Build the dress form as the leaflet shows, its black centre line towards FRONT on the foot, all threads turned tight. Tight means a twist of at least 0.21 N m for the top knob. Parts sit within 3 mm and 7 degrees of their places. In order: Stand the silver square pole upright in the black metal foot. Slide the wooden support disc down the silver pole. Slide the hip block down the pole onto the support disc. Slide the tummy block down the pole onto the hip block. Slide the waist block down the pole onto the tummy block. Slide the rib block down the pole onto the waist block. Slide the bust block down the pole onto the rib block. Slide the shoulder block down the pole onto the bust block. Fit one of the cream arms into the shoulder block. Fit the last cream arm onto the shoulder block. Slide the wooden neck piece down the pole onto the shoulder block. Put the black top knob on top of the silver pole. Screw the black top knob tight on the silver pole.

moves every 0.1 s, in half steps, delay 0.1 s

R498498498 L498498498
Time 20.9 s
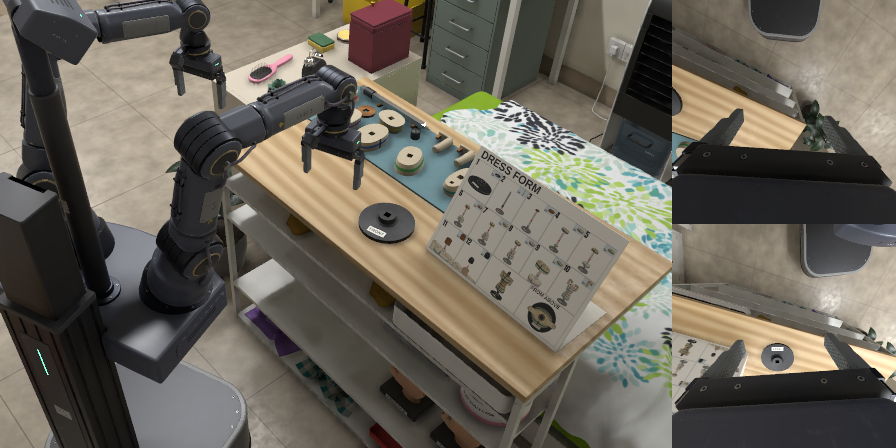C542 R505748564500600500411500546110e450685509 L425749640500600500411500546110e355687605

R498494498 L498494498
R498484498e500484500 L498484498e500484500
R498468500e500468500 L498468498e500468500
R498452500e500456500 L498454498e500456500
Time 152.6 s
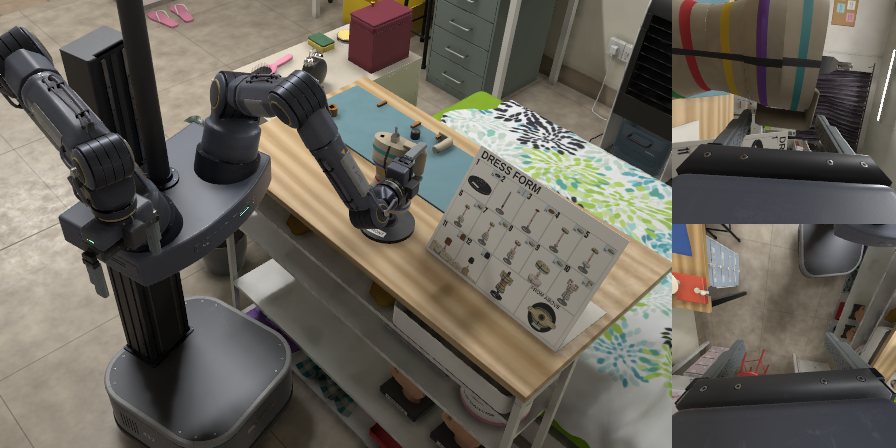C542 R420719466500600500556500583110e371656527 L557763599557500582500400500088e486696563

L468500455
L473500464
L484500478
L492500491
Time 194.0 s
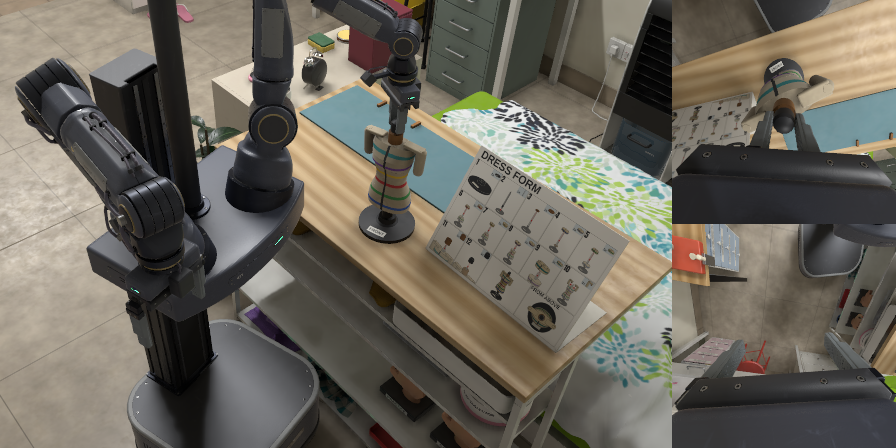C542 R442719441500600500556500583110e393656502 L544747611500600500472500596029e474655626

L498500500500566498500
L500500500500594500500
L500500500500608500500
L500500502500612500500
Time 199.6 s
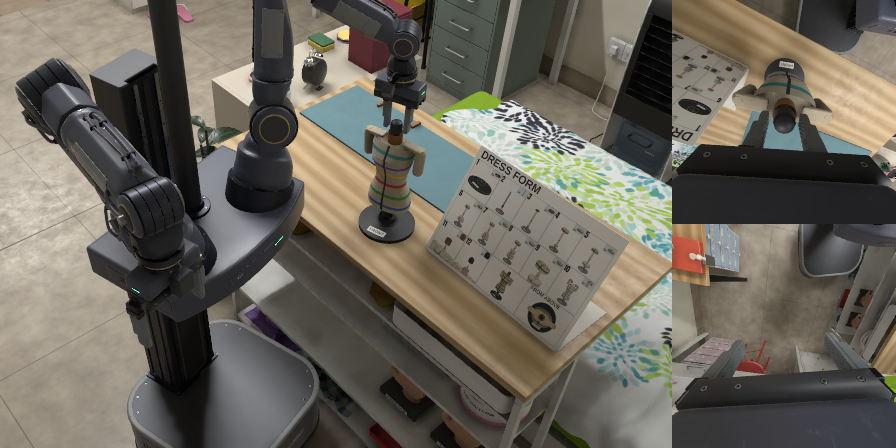C542 R442719441500600500556500583110e393656502 L544747611500600500403500523041e474655624

L500498502500382500500
L500498502500384500500
L498500500500384498500
L498500500500384498500
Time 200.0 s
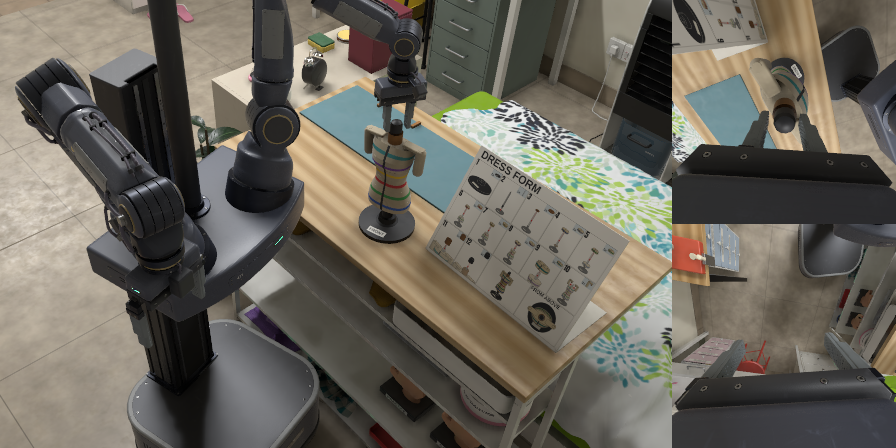C542 R442719441500600500556500583110e393656502 L544747611500600500417500444041e474654623

L498500500500392500500
L500500500500428500500
hold
hold
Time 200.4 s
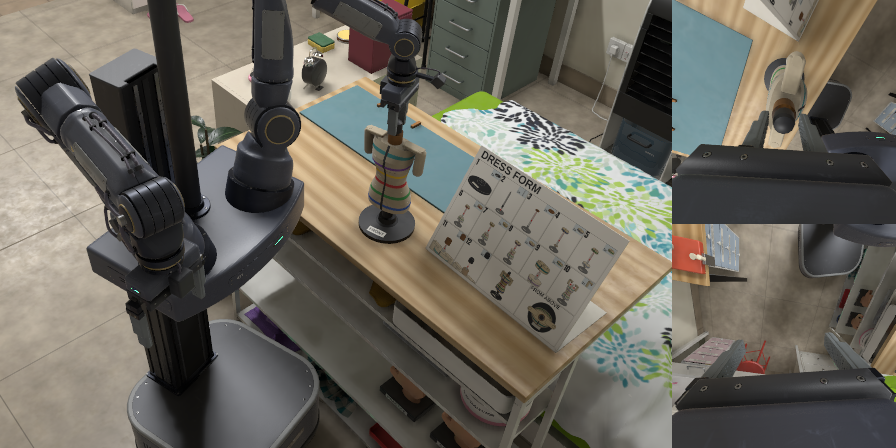C542 R442719441500600500556500583110e393656502 L544747611500600501456500410041e474654622

L498498502500500500460
hold
hold
L500500500
hold
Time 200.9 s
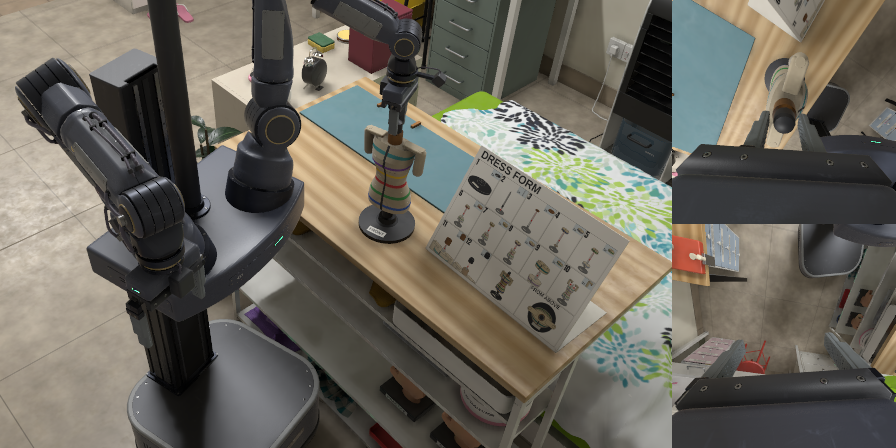C542 R442719441500600500556500583110e393656502 L544747611500600501456500410029e474654622

hold
L498500500
hold
hold
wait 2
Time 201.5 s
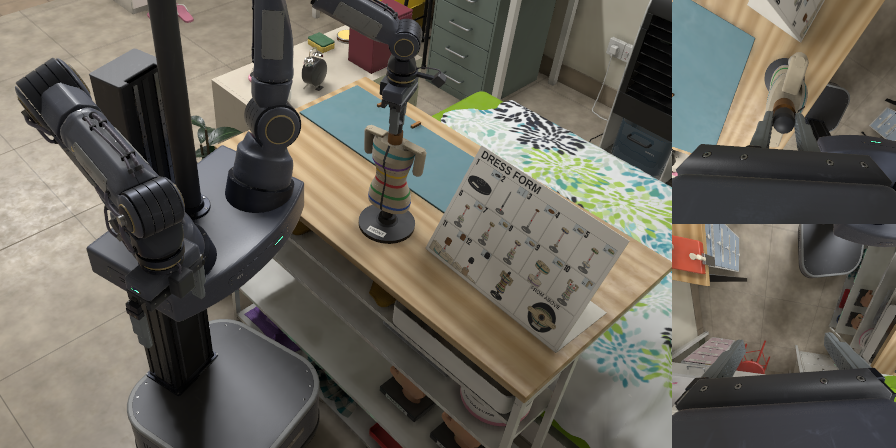C542 R442719441500600500556500583110e393656502 L544747611500600501456501410029e474654622

hold
hold
hold
L498502502
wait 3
L500502502500546500500
L500502502500592500500
L498502502500616500500
L498502502500618500500
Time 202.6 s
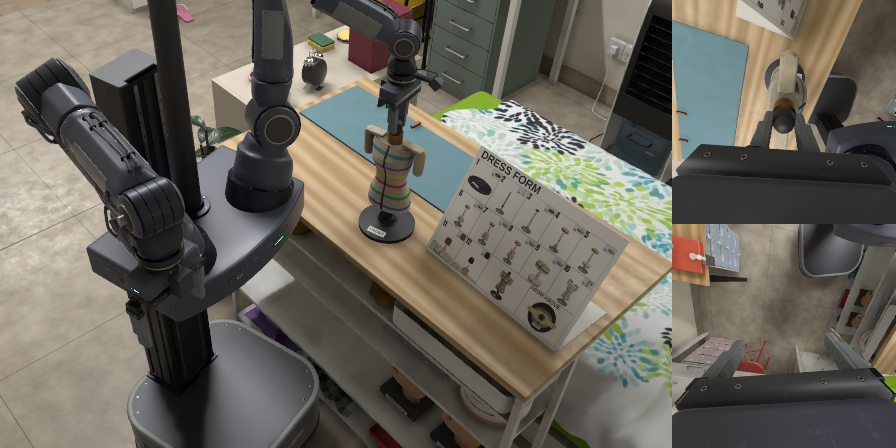C542 R442719441500600500556500583110e393656502 L544747611500600501419500442029e474654623

L498502502500618500500
L500502502500618500500
L500502502500618500500
L498502502500612500500
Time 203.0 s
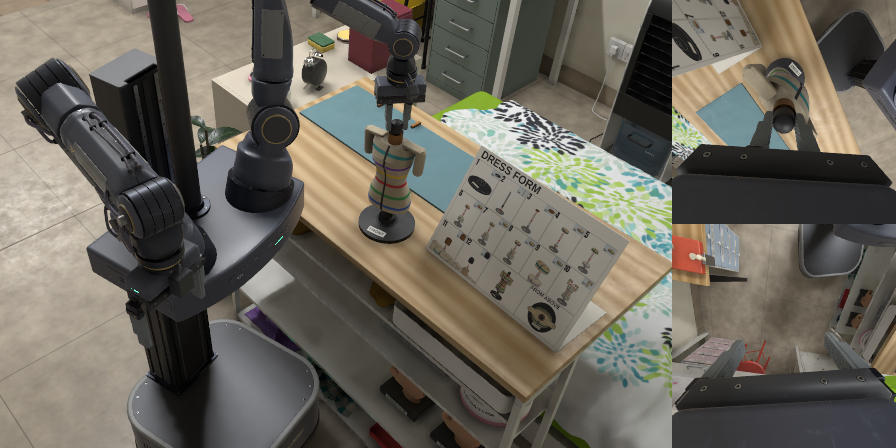C542 R442719441500600500556500583110e393656502 L544747611500600500402500520029e474655624

L498502502500588500500
L498502502500556500500
L500502502500542500500
L500502502500540500500
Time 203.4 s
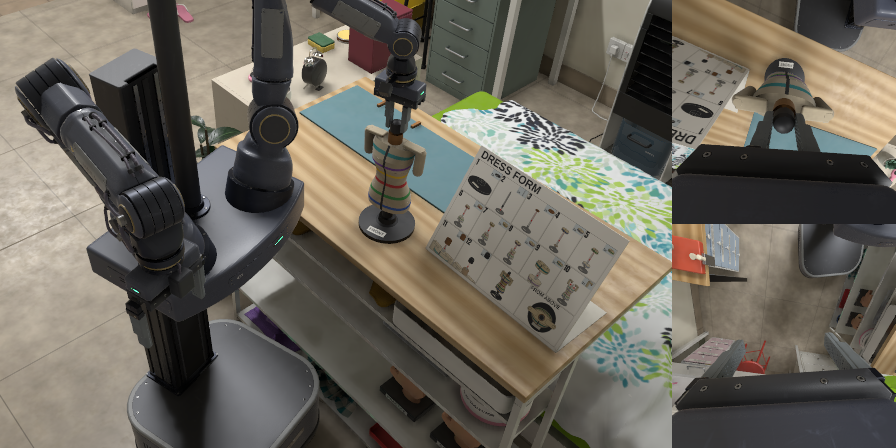C542 R442719441500600500556500583110e393656502 L544747611500600500422501563029e474655625

L498502502500540500500
L498502502502544500500
L498502502502568500500
L500502502500596500500
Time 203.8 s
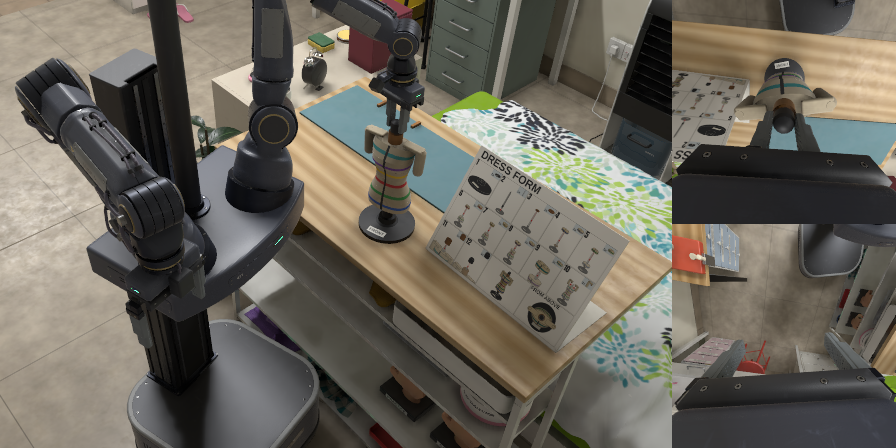C542 R442719441500600500556500583110e393656502 L544747611500600500443500582029e474655625

L498502502500612500500
L498502502502618500500
L498502502502618500500
L500502502502616500500
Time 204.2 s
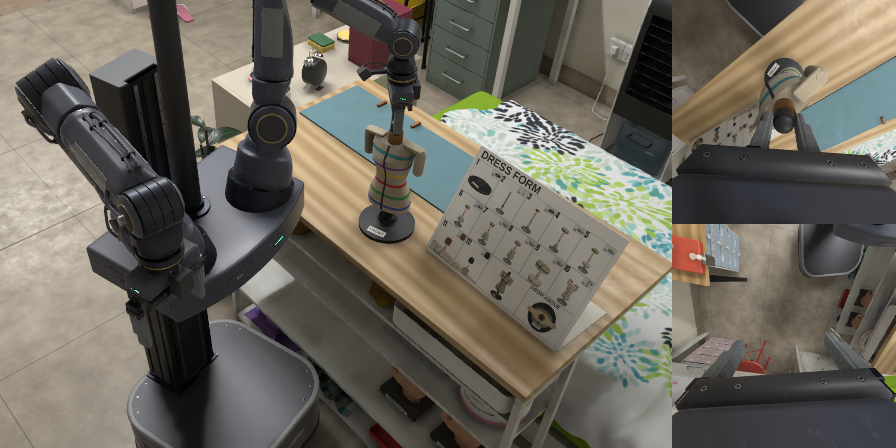C542 R442719441500600500556500583110e393656502 L544747611500600499517501599029e474656627

L500502502502616500500
L500502502502616500500
L498502502502616500500
L498502502502616500500e500500498
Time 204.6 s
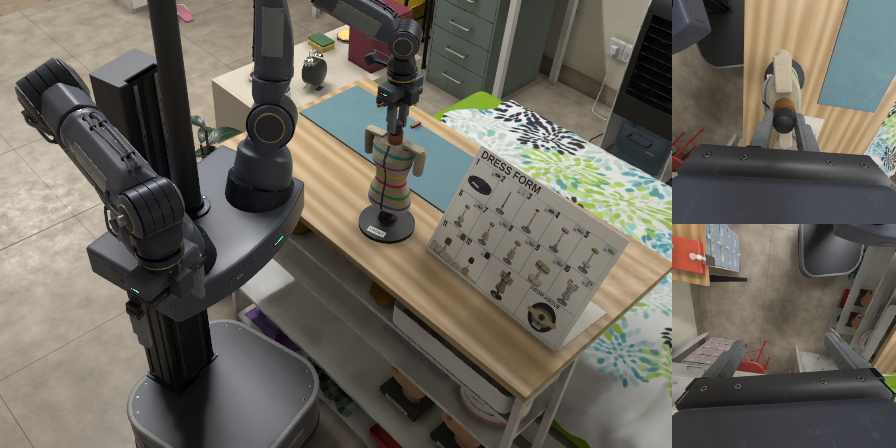C542 R442719441500600500556500583110e393656502 L544747611500600499583501556029e475656628

L498502502500620498500
L500502502500616498500
L500502502500618500500
L500502502500618500500
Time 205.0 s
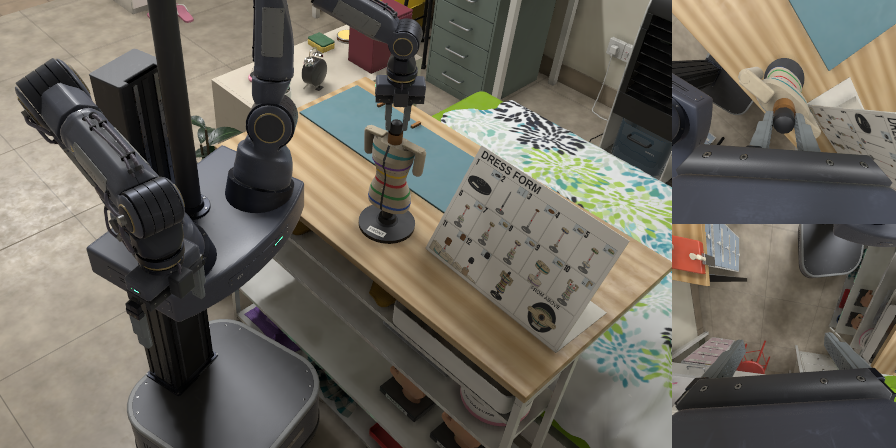C542 R442719441500600500556500583110e393657502 L544747611499600500597500477029e475656628

L500502502500618498500
L498502502500616498500
L500502502500616498500
L500502502500610498500
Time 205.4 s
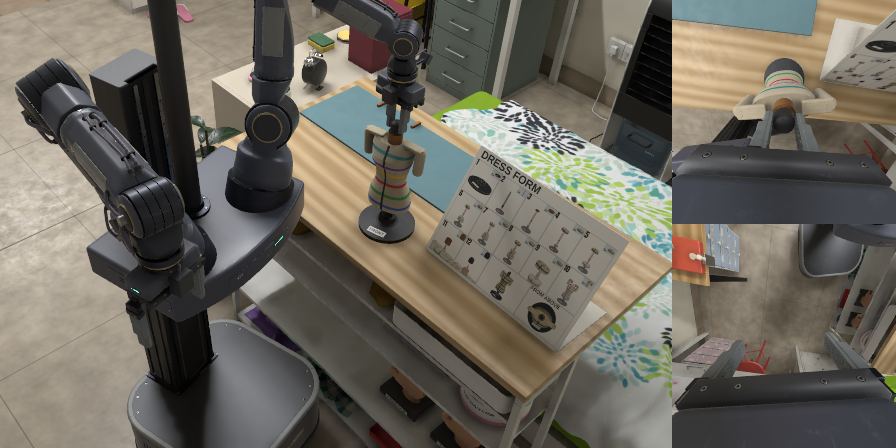C542 R442719441500600500556500583110e393657502 L544747612499600500541500409029e475656629

L500502502500572500500
hold
L498502502500506500500
hold
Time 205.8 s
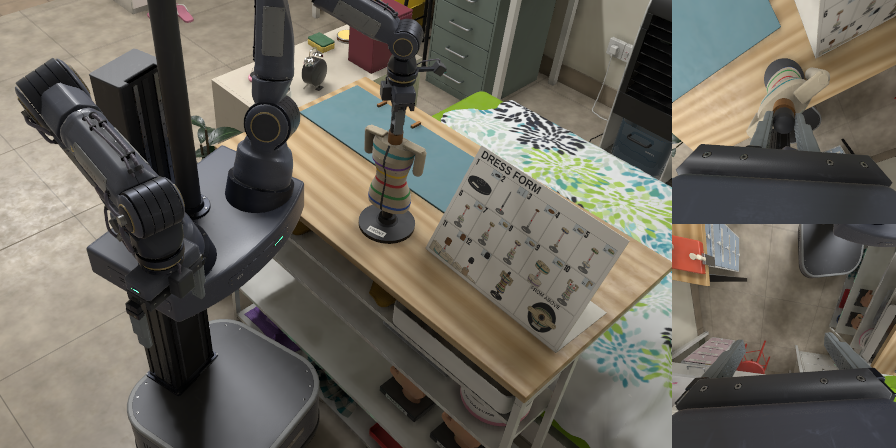C542 R442719441500600500556500583110e393657502 L544747612499600500511500401029e475656629

hold
L500502500500500500512
hold
hold
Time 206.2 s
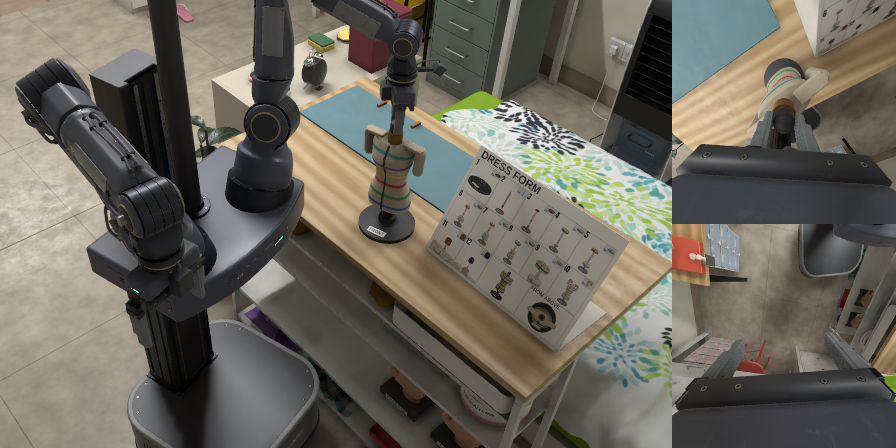C542 R442719441500600500556500583110e393657502 L544747611500600500510500401029e475656629

L498502502
hold
hold
L500500500500492500500
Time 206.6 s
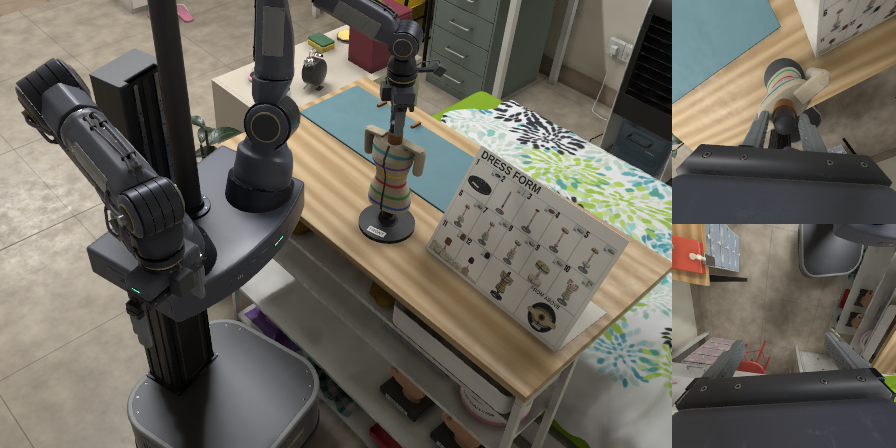C542 R442719441500600500556500583110e393657502 L544748612499600500510500401041e475657629

L500500500500454500500
L500500500500414500500
L498498502500392498500
L498498502500386500500
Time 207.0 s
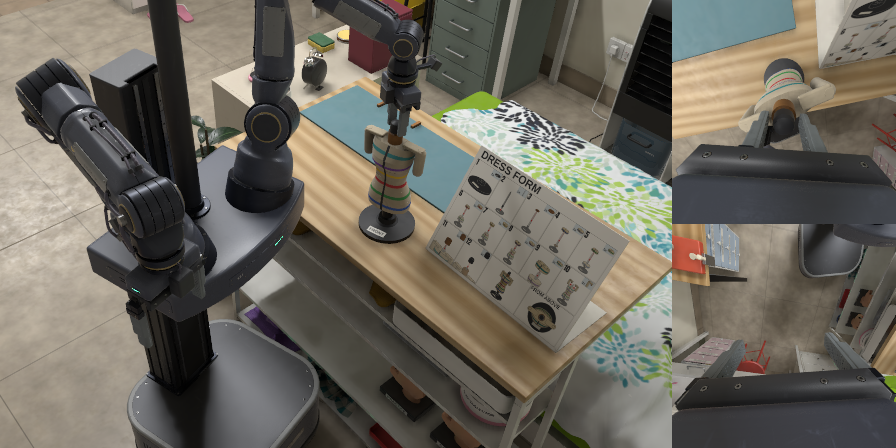C542 R442719441500600500556500583110e393657502 L544748612500600500556500417041e475656629

L498498500500384500500
L498500500500386500500
L498500500500384500500
L498500500500386500500
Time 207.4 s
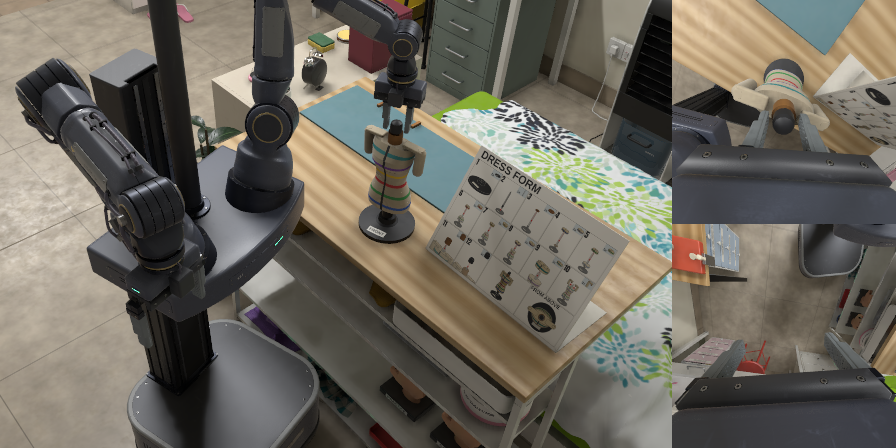C542 R442719441500600500556500583110e393657502 L544748612500600500599500483041e475656628

L500500500500384500500
L498500502500386500500
L498498502500386500500
L498498500500386500500
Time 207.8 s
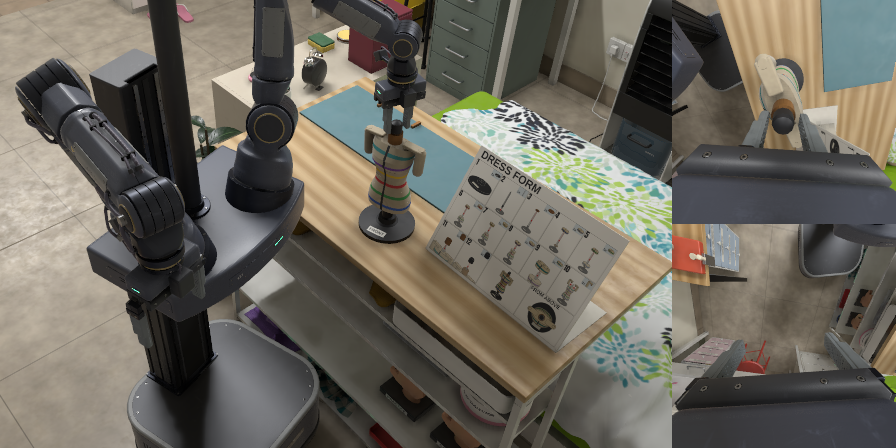C542 R442719441500600500556500583110e393657502 L544748612500600500574500568041e475656627

L500500500498388500500
L500500500498384500500e500496488
L498500500500386500500
L498498502500386500500
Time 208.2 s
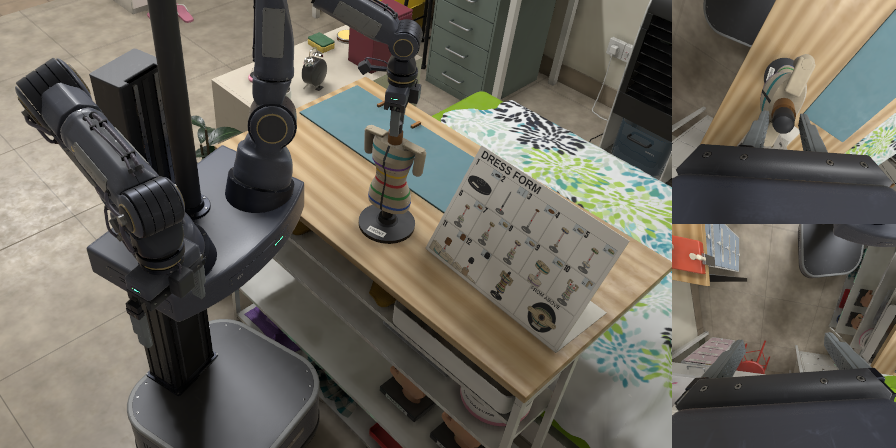C542 R442719441500600500556500583110e393657502 L544748612500600500502500600041e475655625

L498498500500388500500
L500498502500386500500
L500500500500386500500
L498500500500386500500
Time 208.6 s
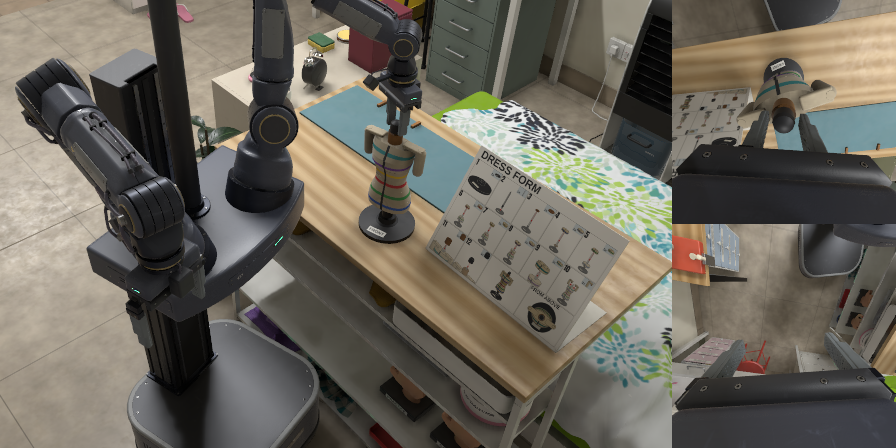C542 R442719441500600500556500583110e393657502 L544748612500600500436500577041e475655625

L498500500500386500500
L498500502500384498500
L500500502500384498500
L498498502500388500500
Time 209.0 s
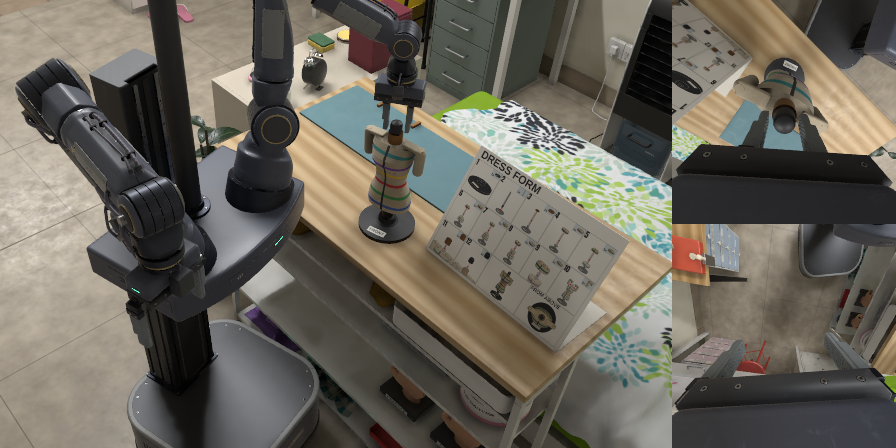C542 R442719441500600500556500583110e393657502 L544748612500600500400500497041e474655624

L498498500500384500500
L498500500500386500500
L500500500500388500500
L500500502500394500500
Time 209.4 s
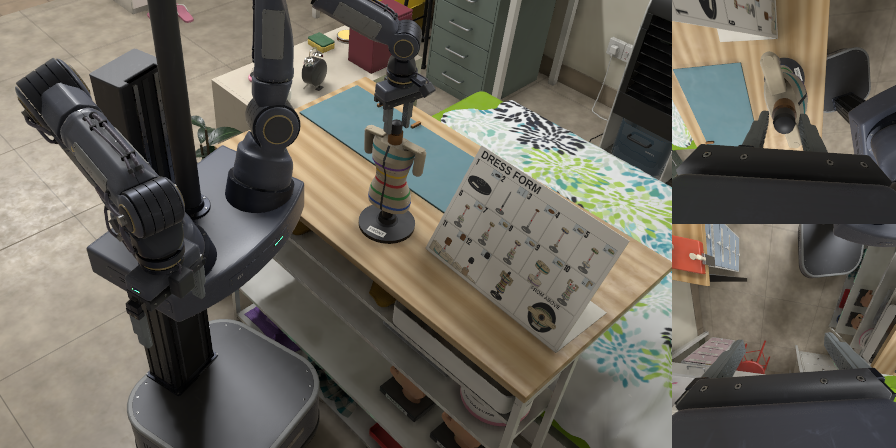C542 R442719441500600500556500583110e393657502 L544748612500600501425500434041e475655623

L500498500500428498500
L498498500500472498500
hold
L498500500500500500460
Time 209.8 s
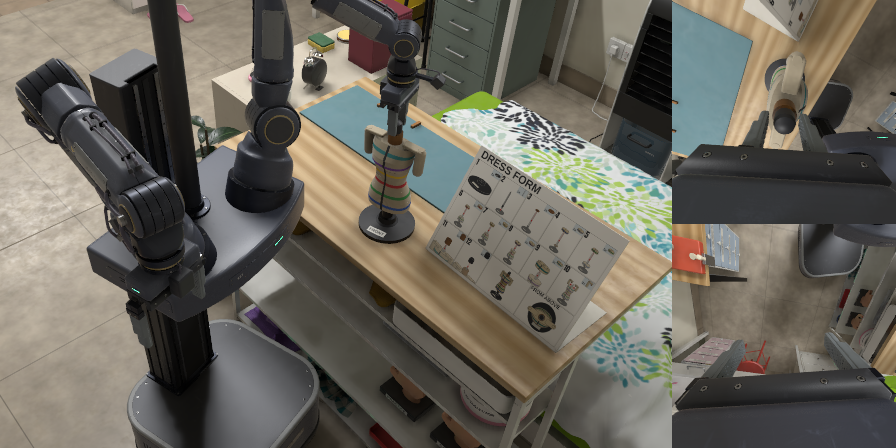C542 R442719441500600500556500583110e393657502 L544748612500600501450500413041e474654622

hold
hold
hold
hold
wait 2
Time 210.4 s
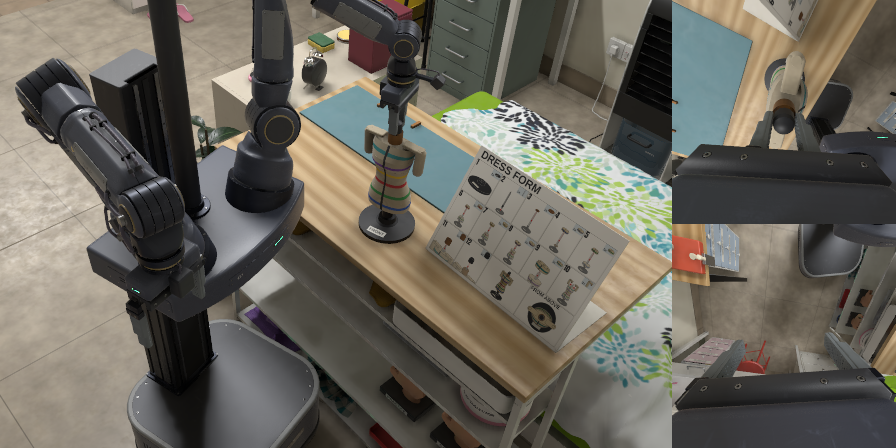C542 R442719441500600500556500583110e393657502 L544748611500600501450501413029e474654622

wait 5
L498500500500546500500
L498500500500592500500
L498500500500614500500
L498500502500614500500
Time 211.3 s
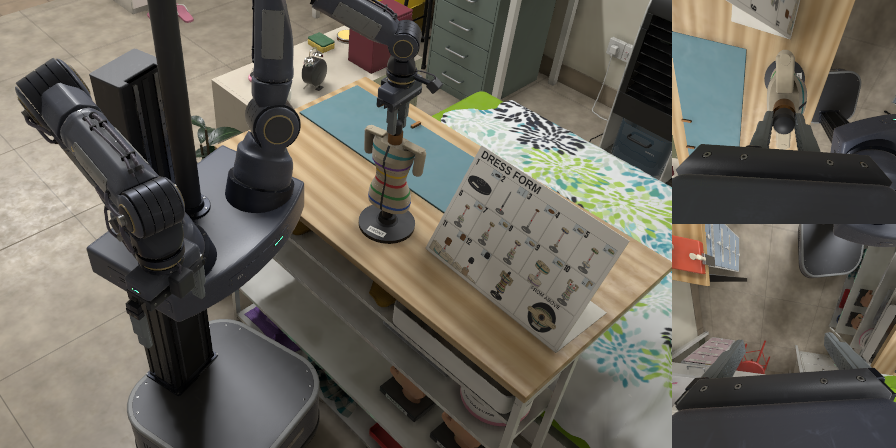C542 R442719441500600500556500583110e393657502 L544748611500600500420501440029e474655623

L498500502500616502500
L500500502500616502500
L498500500500616500500
L498500500500618500500
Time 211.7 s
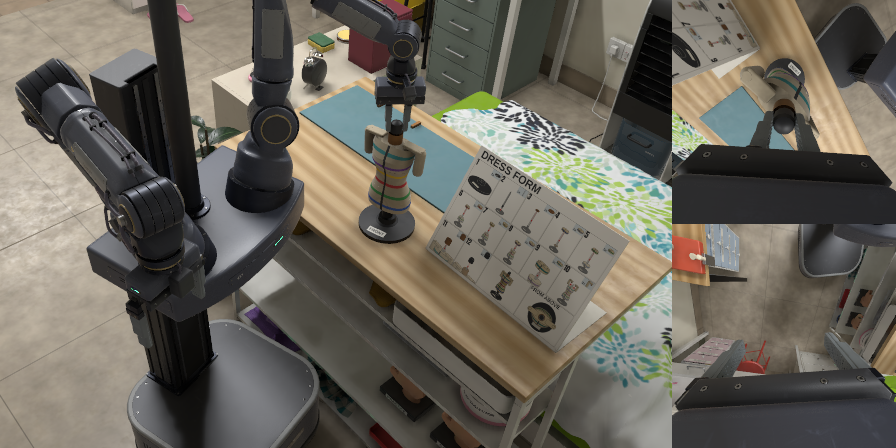C542 R442719441500600500556500583110e393657502 L544748611500600500404500528029e474655625

L498500500500616500500
L500500502500616500500
L500500502502614500500
L500500500502616500500
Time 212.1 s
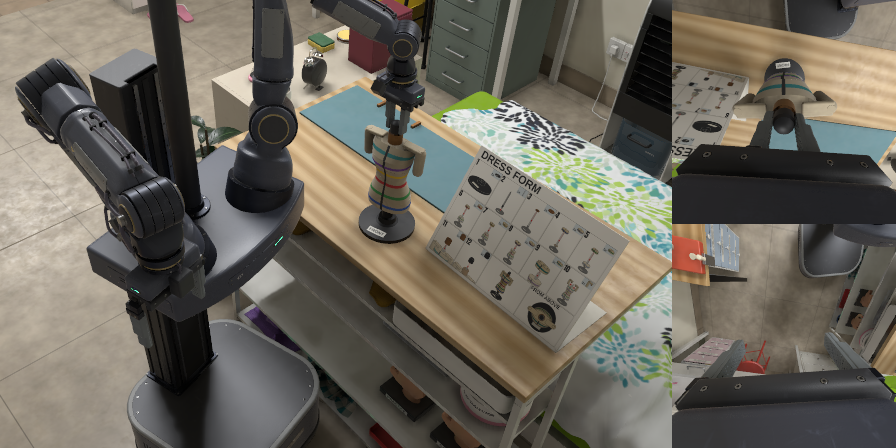C542 R442719441500600500556500583110e393657502 L544748611500600499445501583029e474655626

L498500500502618500500
L498500502500616500500e500498498
L498500502500618500500
L500500502500616500500
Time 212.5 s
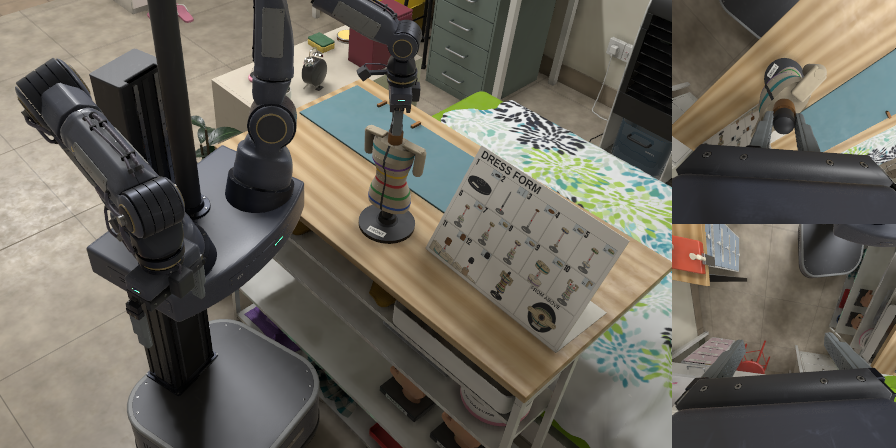C542 R442719441500600500556500583110e393656502 L544748611500600499524501597029e475655626

L500500500502616500500
L498500500502616500500
L498500502500618498500
L498500502500618498500
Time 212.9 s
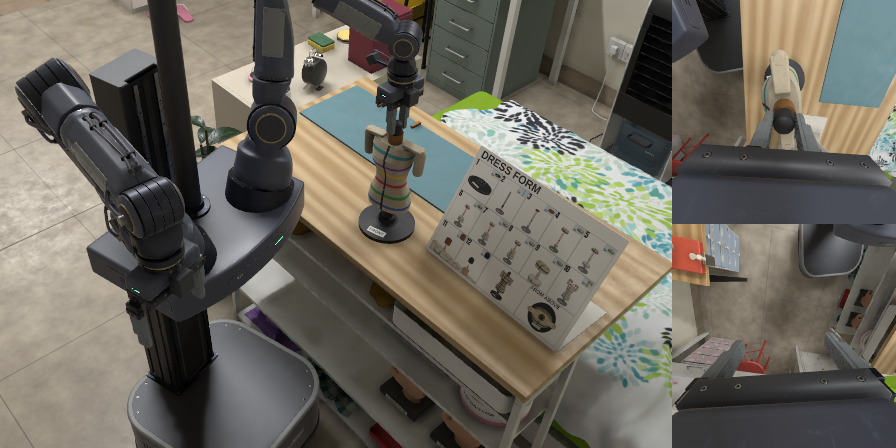C542 R442719441500600500556500583110e393656502 L544748611499600499592501540029e475656627

L500500500500616498500
L500500500502614498500
L500500500500616498500
L500500502500616498500
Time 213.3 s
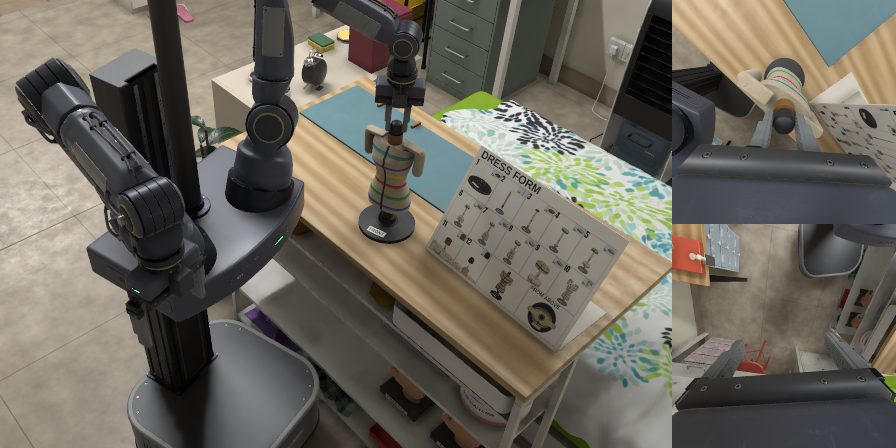C542 R442719441500600500556500583110e393656502 L544748611499600500595501470029e475656628

L500500502500616498500
L500500500500616498500
L498500500500618498500
L498500500500610498500
